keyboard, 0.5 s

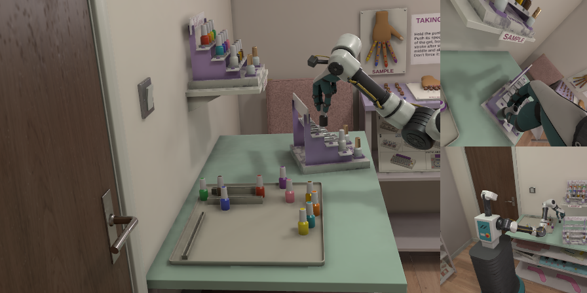R 288 458 1709, -3 100 1, -35 -2 94, 10, tips 15 33 124, 24 57 125, 6 59 125, -10 43 56, -22 41 51. Base. Camera 691, -3 31 95, 100 8 0

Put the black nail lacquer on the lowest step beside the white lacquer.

> d40 f6 w65 e20 x10
